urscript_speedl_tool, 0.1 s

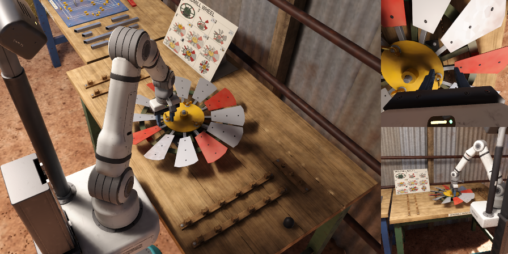R -79 1102 1064, 0 100 0, -87 0 -49, 48. Base. Camera 1202, 2 73 68, 100 -2 0

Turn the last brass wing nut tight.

speedl(in_tool([-0.054, 0.078, -0.005, 0.00, 0.00, 0.00]), a=5)
rq_move(145)
set_base([0.000, 0.000, 0.00])
